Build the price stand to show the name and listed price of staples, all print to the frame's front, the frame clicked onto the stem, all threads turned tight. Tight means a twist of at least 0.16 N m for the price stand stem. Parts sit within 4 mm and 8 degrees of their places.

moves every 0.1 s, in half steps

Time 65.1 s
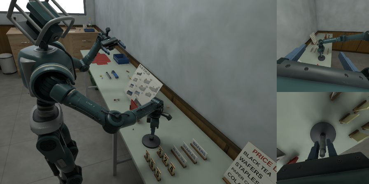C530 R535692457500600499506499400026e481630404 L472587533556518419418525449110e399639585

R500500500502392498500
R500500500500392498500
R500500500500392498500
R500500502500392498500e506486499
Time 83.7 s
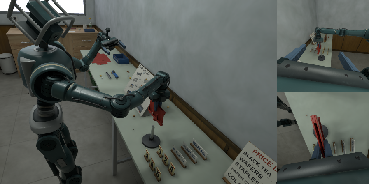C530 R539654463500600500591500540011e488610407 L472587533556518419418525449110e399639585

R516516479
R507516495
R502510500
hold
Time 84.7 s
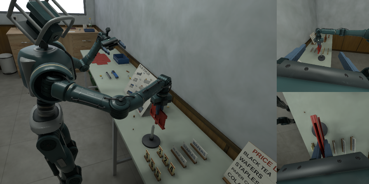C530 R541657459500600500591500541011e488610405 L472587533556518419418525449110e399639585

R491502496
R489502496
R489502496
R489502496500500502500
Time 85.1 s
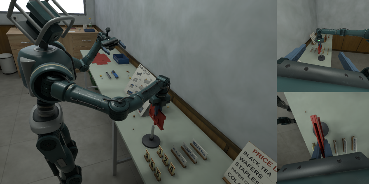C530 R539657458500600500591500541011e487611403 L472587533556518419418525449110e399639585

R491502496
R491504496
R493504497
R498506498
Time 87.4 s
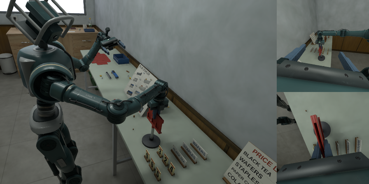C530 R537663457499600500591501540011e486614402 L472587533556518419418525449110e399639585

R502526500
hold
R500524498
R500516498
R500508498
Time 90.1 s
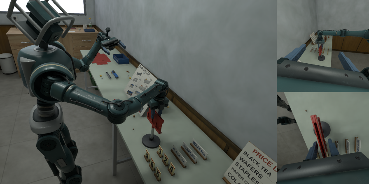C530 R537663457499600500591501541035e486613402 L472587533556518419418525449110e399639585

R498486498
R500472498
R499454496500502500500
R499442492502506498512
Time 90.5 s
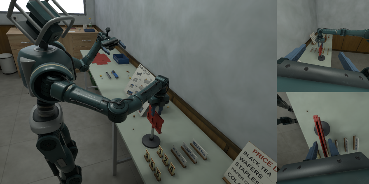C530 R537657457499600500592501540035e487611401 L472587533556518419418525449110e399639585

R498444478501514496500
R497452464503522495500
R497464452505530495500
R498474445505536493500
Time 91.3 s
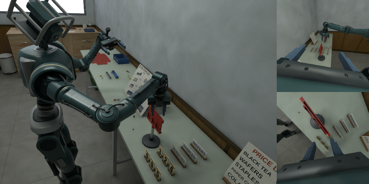C530 R537643437511599506599489495047e479607383 L472587533556518419418525449110e399639585

R506510456509538492500
R512526463509536492500
R515542471511536494500
R518550476511538494500
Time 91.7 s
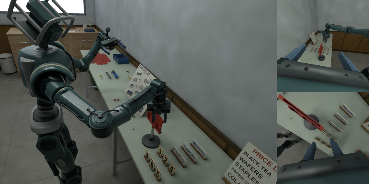C530 R539649430518598509593485468047e474609376 L472587533556518419418525449110e399639585

R520556476511538494500
R518556478511536494500e482508481
R518554476513536496500
R520554476515536495500
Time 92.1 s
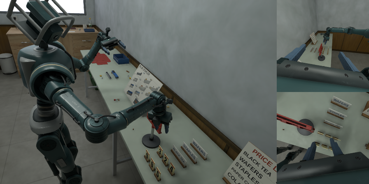C530 R543661425525596512581486443047e470611372 L472587533556518419418525449110e399639585

R520554476515536493500
R518554478513536494500
R518554478515536495500
R520554476518536497500
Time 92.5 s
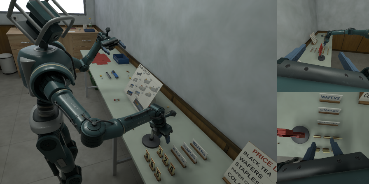C530 R547672421532594515563491423047e467614369 L472587533556518419418525449110e399639585

R520554476518536497500
R518554478515534495500
R515554483513528496500
R512550486510520498500
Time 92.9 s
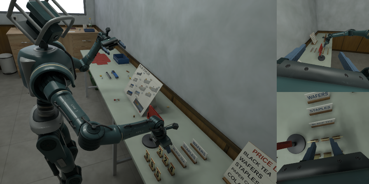C530 R550683417537591517545498411047e466618369 L472587533556518419418525449110e399639585

R506540491506512499500
R503528495
hold
R500504500500500500500
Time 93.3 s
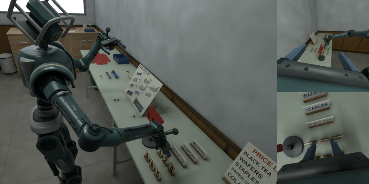C530 R551689415539591517540500408047e465620370 L472587533556518419418525449110e399639585

hold
hold
R500518500
R500536502500498500500
R500548502
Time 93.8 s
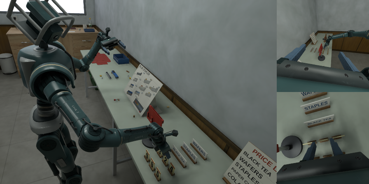C530 R550692416539591517541500409047e466622371 L472587533556518419418525449110e399639585

R502544502
R500534500
R500522500
hold
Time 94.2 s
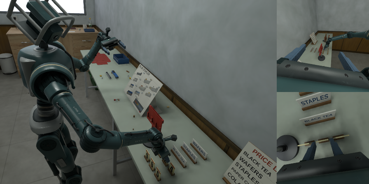C530 R551700416538591518541500409047e466625373 L472587533556518419418525449110e399639585

hold
hold
R500500500500500500497
hold
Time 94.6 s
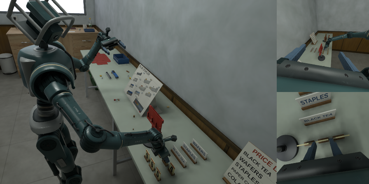C530 R551700416539591517541500409044e466625373 L472587533556518419418525449110e399639585

R500500500500500500497
hold
R500500500500500500497
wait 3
R500496500
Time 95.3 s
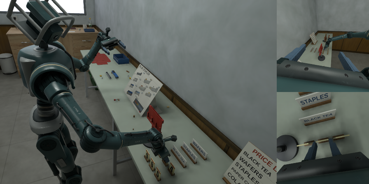C530 R551700416539591517541500409040e466625373 L472587533556518419418525449110e399639585

R500488500
R500476500
R500462500
R500456500e497474486
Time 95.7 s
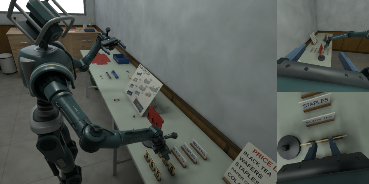C530 R551694416539591517541500409040e466623371 L472587533556518419418525449110e399639585

R500458500
R498472500
hold
hold
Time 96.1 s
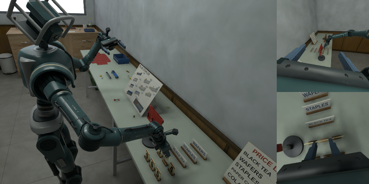C530 R551689416539591517541500409040e466620370 L472587533556518419418525449110e399639585

hold
R496482503
R491462506
R478442512502500500500
R461434521504500499500
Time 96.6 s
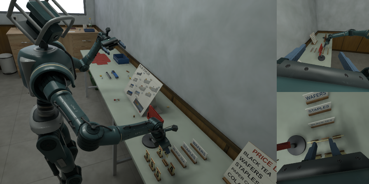C530 R549684417539591517541500409040e464617367 L472587533556518419418525449110e399639585

R447428532506500499500
R437430542506500499500
R437438554508500499500
R440446564508500499500
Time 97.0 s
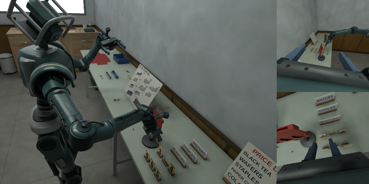C530 R537668425540589521540504409040e460610362 L472587533556518419418525449110e399639585

R447454577508500499500
R452458584506500499500
R453460590506500499500
R455460589508500499500
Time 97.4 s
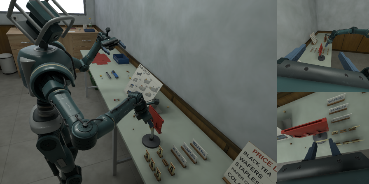C530 R527660439542587525540507409040e462611364 L472587533556518419418525449110e399639585

R459464587508500501500e535516536
R468468581506500501500
R487474572504500499500
R506484558504500499500
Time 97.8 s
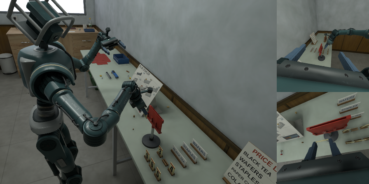C530 R520651459543586529540511409040e470615372 L472587533556518419418525449110e399639585

R525494538
R533500524
R527502513
R516502507
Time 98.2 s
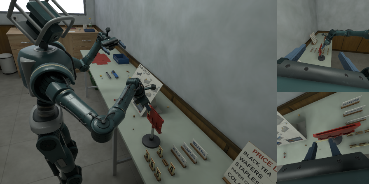C530 R525651465542585530540512409040e474618379 L472587533556518419418525449110e399639585

hold
R502500500
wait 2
R502500502
R505502503
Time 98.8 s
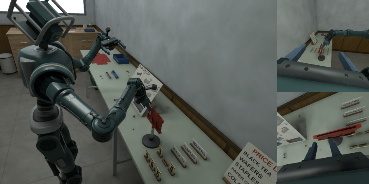C530 R526651465543585530540512409040e475618380 L472587533556518419418525449110e399639585

R507504507
R509506506
R509506506
R509506504
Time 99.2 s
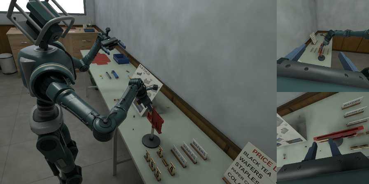C530 R528652466543585530540512409040e475619381 L472587533556518419418525449110e399639585

R507506503
R504506501
R502508500
R500508500
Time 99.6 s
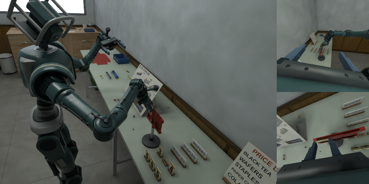C530 R529653467543585530540512409040e476619382 L472587533556518419418525449110e399639585

R500506498
R502506498
R502506498
R502506498
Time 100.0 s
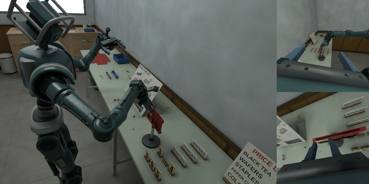C530 R529655467543585530540512409040e475620382 L472587533556518419418525449110e399639585

R500508498498500498500
R498510500493500497500
R498512502489500496500
R499510504487500494500
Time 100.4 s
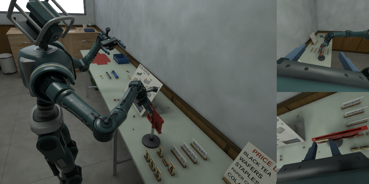C530 R529656467544585528540509409040e476620383 L472587533556518419418525449110e399639585

R499510504487500494500
R499508504489500496500
R500510502
R500510502
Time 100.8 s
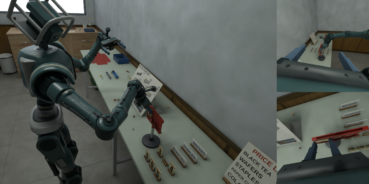C530 R528658468547586521541500409040e477621385 L472587533556518419418525449110e399639585

R500512500
R500512500
R500512500
R500512500
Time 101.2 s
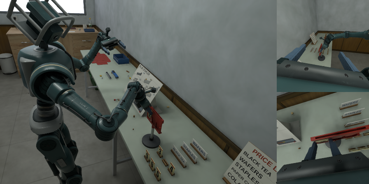C530 R528661468547586521541500409040e477622385 L472587533556518419418525449110e399639585

R500512500
R500510500500500500507
R500506500
hold
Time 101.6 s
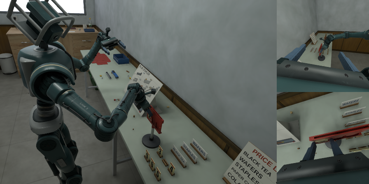C530 R528663468547586521541500409047e476623385 L472587533556518419418525449110e399639585

hold
R500500500
hold
hold
R493496497
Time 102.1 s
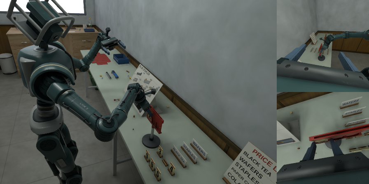C530 R528663468547586521541500409047e476623385 L472587533556518419418525449110e399639585

R487492494
R475486486
R465484478
R469488461498500500500
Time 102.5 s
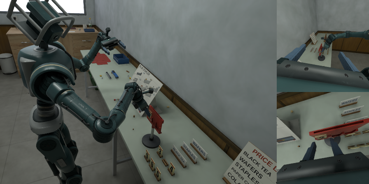C530 R524660465547586521541500409047e475622382 L472587533556518419418525449110e399639585

R479498443
R497514425498500502500e463468440
R511526415
R522534409499500504500
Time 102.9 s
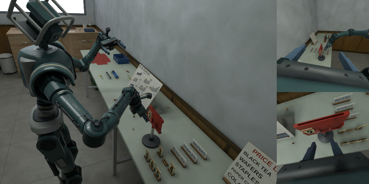C530 R522661453546587520541500409047e467616370 L472587533556518419418525449110e399639585

R526536406
R527536404498500502500
R527536404498500502500
R527536404498502502500
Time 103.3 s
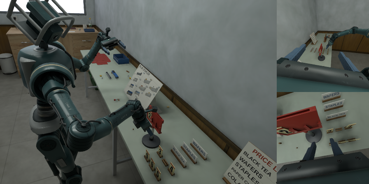C530 R527669433544588520541500409047e458610360 L472587533556518419418525449110e399639585

R526536406499502504500
R526536406499500504500
R527536404498500502500
R525538404496500503500
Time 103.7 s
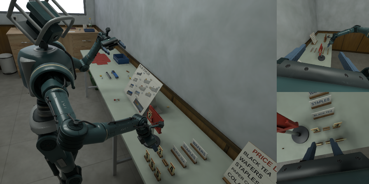C530 R533678411541589519540501409047e453605356 L472587533556518419418525449110e399639585

R524538410
R521538425498500502500
R516540442
R510534468
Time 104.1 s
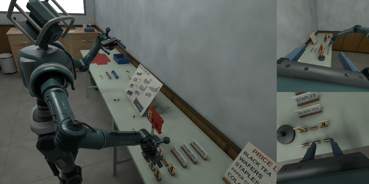C530 R537686395539590518541500409047e453606356 L472587533556518419418525449110e399639585

R505524485
R501512496
hold
hold
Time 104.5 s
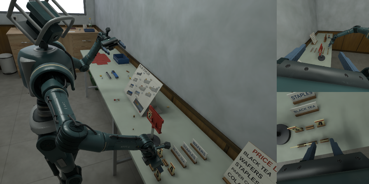C530 R537690393539590518541500409047e453607356 L472587533556518419418525449110e399639585

hold
hold
hold
R500498502
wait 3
R500516498
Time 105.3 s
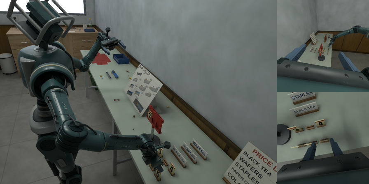C530 R538690393539590517541500409047e453607356 L472587533556518419418525449110e399639585

R498534498
R498546498
R499546496
R500534498
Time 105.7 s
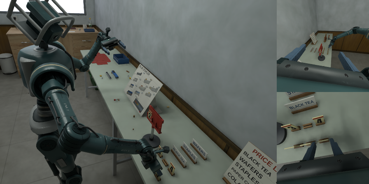C530 R537698393539590518541500409047e454611358 L472587533556518419418525449110e399639585

R500520500
R500508500498502500500
hold
R500500500
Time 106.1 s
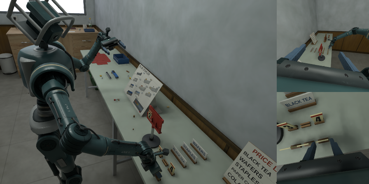C530 R537700393539591517540500408047e455612359 L472587533556518419418525449110e399639585

R500500500500500500497
hold
hold
R500500500500500500497
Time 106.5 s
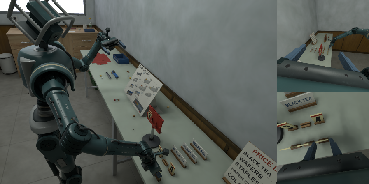C530 R537700393539591517540500408044e455612359 L472587533556518419418525449110e399639585

hold
R500500500500500500497
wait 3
R500492500
R500484500
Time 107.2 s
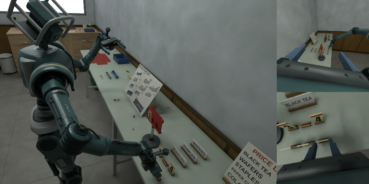C530 R537700393539591517540500408040e455612359 L472587533556518419418525449110e399639585

R500468500
R498456500
R500456500
R500466500
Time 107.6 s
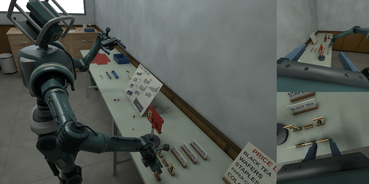C530 R537692393539591517540500408040e453608357 L472587533556518419418525449110e399639585

R500482500
hold
R500500502
hold
R500496502
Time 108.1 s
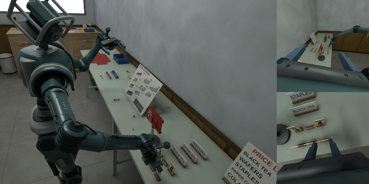C530 R537690393539591517540500408040e453607356 L472587533556518419418525449110e399639585

R498482502
R497462509502498500500
R492442524
R489428539504500499500
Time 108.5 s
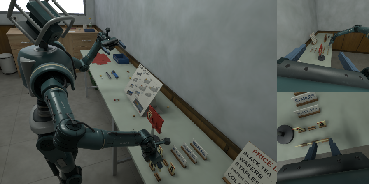C530 R537683395539590518541500409040e452604355 L472587533556518419418525449110e399639585

R484424556506500499500
R482428568506500501500
R478436581506500501500
R477444587508500499500
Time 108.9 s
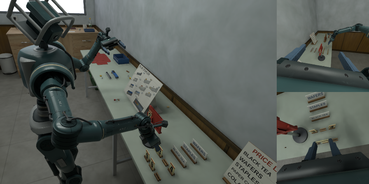C530 R533668409540589521540504408040e451601355 L472587533556518419418525449110e399639585

R474454592508500499500
R475458596508500499500
R473464596508500499500e530518521
R475462596508500499500
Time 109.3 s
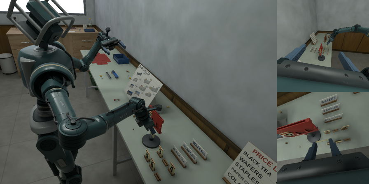C530 R528658428541588525540508409040e455605357 L472587533556518419418525449110e399639585

R479464595506500501500
R484468590506498501500
R501476575506498499500
R517486560504500499500
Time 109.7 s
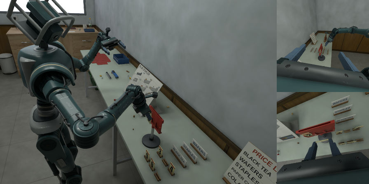C530 R525651447541586529540512409040e464611365 L472587533556518419418525449110e399639585

R530494541
R535500526
R528502511
R515502505
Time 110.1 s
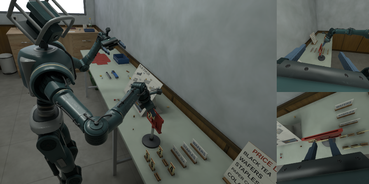C530 R531651453541586530540512409040e470614372 L472587533556518419418525449110e399639585

R507500503
hold
hold
hold
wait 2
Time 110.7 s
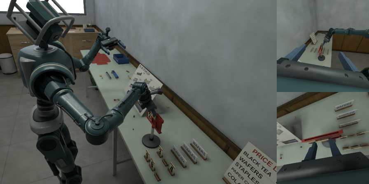C530 R532651453542586530540512409040e470615373 L472587533556518419418525449110e399639585

R500500498
hold
hold
hold
R500502500
